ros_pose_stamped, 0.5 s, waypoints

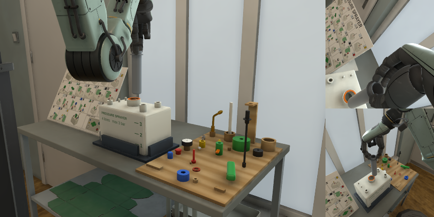R 140 499 349, 0 0 -100, -10 99 0, 25, tips 19 34 148, 31 77 150, 7 78 149, -13 51 68. Base. Camera 301 -458 385, -7 97 -24, 100 7 -1
pose: {position: {x: 0.1397, y: 0.4990, z: 0.3493}, orientation: {x: -0.052, y: 0.999, z: 0.000, w: 0.002}}
gripper: {position: 0.0247}
thumb: {thumb_x: 0.0193, thumb_y: 0.0337, thumb_z: 0.1485}
index: {index_x: 0.0309, index_y: 0.0767, index_z: 0.1499}
middle: {middle_x: 0.0075, middle_y: 0.0783, middle_z: 0.1493}
ring: {ring_x: -0.0135, ring_y: 0.0514, ring_z: 0.0676}
base: {forward: 0.0000, left: 0.0000, turn_left: 0.000}

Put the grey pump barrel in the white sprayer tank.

pose: {position: {x: 0.1245, y: 0.5157, z: 0.3421}, orientation: {x: -0.066, y: 0.998, z: 0.005, w: 0.000}}
gripper: {position: 0.0100}
thumb: {thumb_x: 0.0208, thumb_y: 0.0482, thumb_z: 0.1450}
index: {index_x: 0.0299, index_y: 0.0677, index_z: 0.1479}
middle: {middle_x: 0.0075, middle_y: 0.0733, middle_z: 0.1478}
ring: {ring_x: -0.0134, ring_y: 0.0506, ring_z: 0.0680}
